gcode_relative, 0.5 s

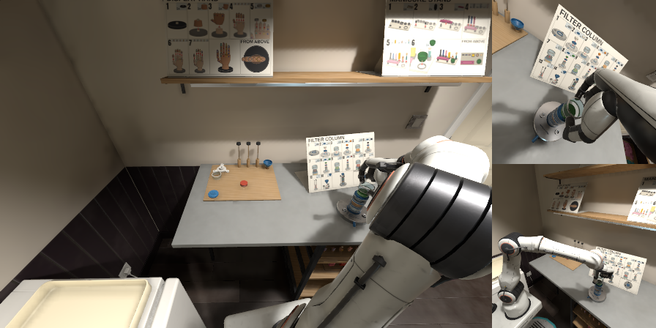R 454 -456 1060, 1 0 -100, 96 -26 1, 31, tips 23 31 159, 23 102 160, 9 64 89, -15 61 79, -31 59 73. Base. Camera 27 140 1553, 81 -14 -57, -17 -99 0

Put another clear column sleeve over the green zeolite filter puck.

G91 G1 X-0.1 Y0.9 Z-14.8 A0.0 B0.0 C0.0 S15.8
